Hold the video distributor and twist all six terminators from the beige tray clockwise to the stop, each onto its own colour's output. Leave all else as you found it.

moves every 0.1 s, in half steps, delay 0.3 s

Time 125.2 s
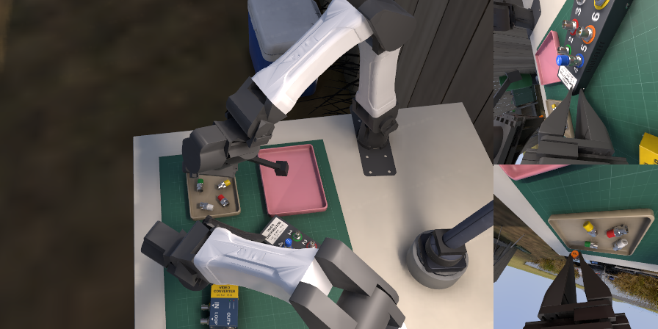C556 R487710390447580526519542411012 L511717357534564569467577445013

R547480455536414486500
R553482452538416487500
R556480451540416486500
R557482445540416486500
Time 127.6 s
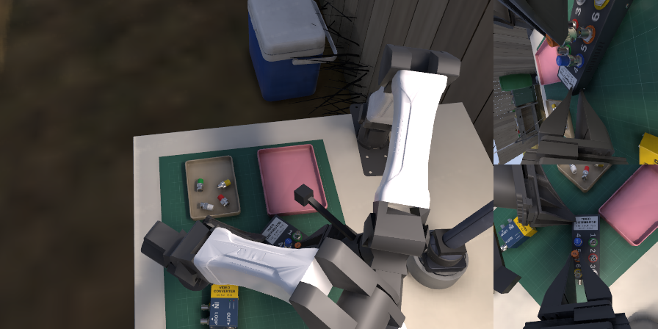C556 R527707346459588524546497589012 L511717357534564569467577445013

R521520487496500491500
R526524483
R527526481497498494500
R526528483502498504500
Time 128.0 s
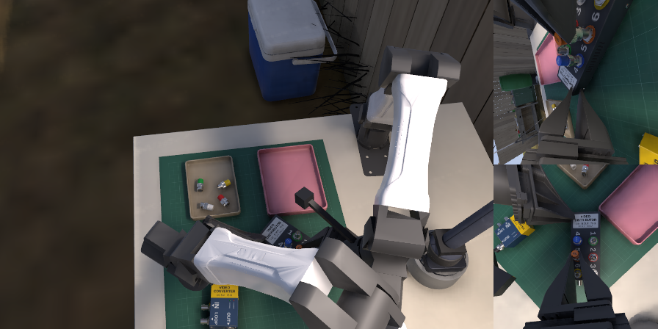C556 R528709345460589523546497589012 L511717357534564569467577445013

R522528485508500514500
R518526489514502524500
R511524493514502524500
R505518496509502517500
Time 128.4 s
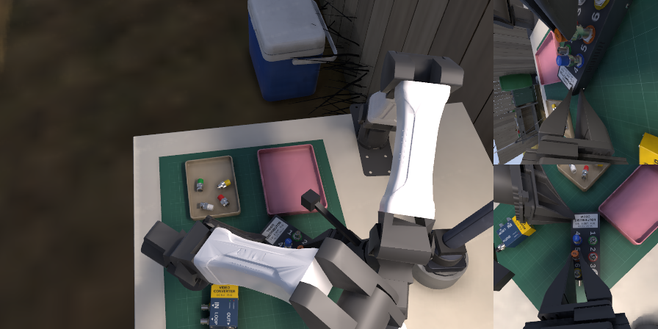C556 R528709345454585527546497589012 L511717357534564569467577445013

R500510500503502506500
R500508500500502500500
hold
hold
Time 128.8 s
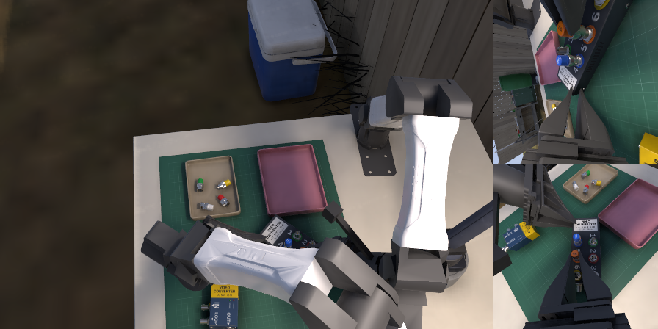C556 R528709345439572535546496589012 L511717357534564569467577445013

R500508500500502500511
hold
hold
hold
R501500498492502498500
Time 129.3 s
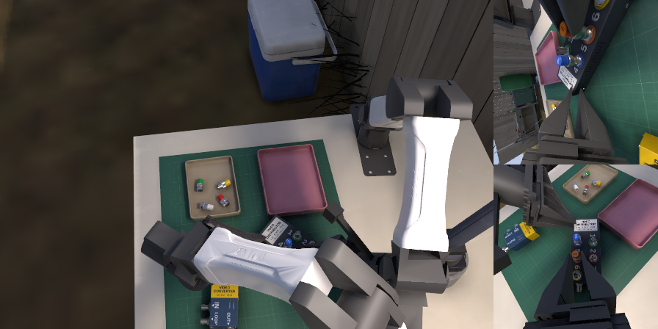C556 R528709345439571535547496588023 L511717357534564569467577445013

R502490497478508499500
R502478497458516497500
R500472496437528493500
R500472496424540488500
R500478496419544483500
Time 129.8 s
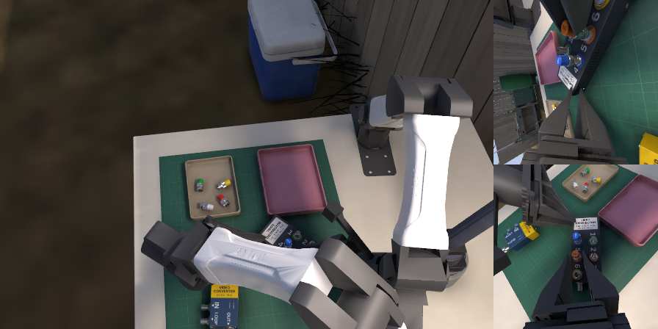C556 R529709345440574532548501588023 L511717357534564569467577445013

R500482496422546478500
R501486498424548475500
R500488496425550470500
R499488497427548467500
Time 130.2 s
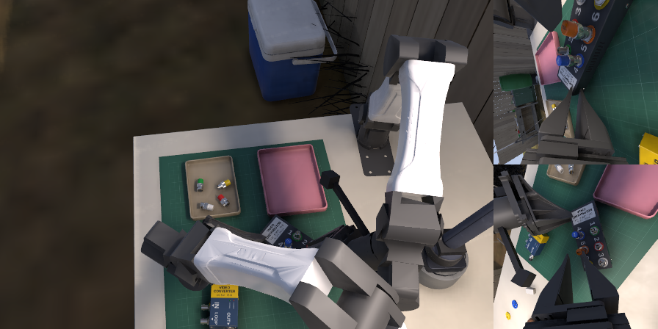C556 R529704344453588502571537560023 L511717357534564569467577445013

R498490496432548461500
R499494497438550455500
R501508498450548450500
R503528499469542450500
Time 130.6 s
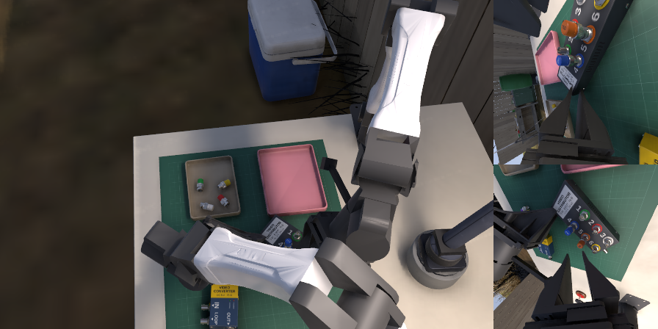C556 R528702343467590470592537511023 L511717357534564569467577445013

R500542500486528460500
R500542500493514480500
R500534500
hold
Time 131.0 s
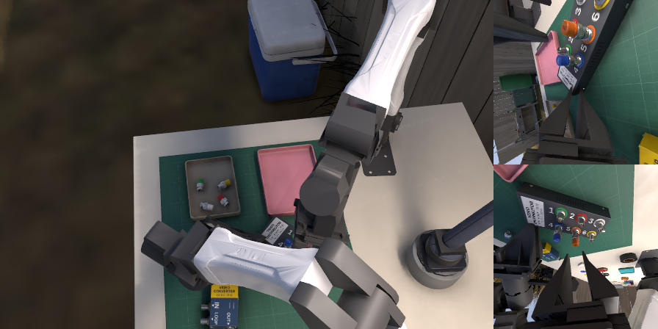C556 R529705343484586452597504475023 L511717357534564569467577445013

hold
hold
R500504500501500498487
hold
